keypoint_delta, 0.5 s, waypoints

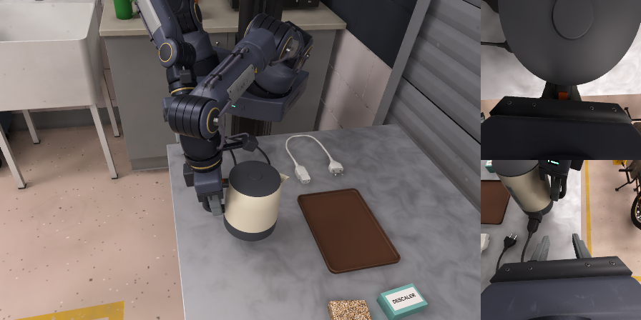R -77 525 640, 23 70 -68, -94 -2 -34, 46. L -20 557 495, 17 99 1, 10 -1 -99, 20. Camera 648, 4 66 75, 100 -5 0

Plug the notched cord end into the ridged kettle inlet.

R482488500501499499501500500 L488518494497500513509500473
